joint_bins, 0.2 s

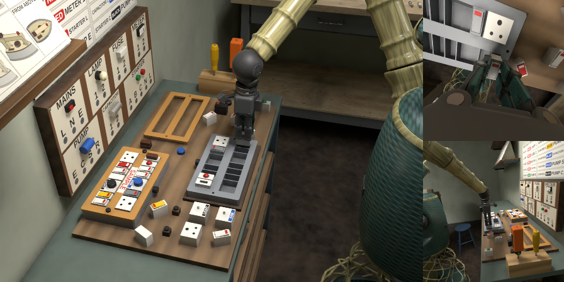R joints 152 26 35 125 -47 -54 55, 567 -113 106, 0 1 -100, 2 -100 -1, 22. Torso joints 466. Camera 329 1011 965, 23 -75 -62, -96 -29 -1

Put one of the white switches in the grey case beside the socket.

128 128 128 128 128 129 128 21 128
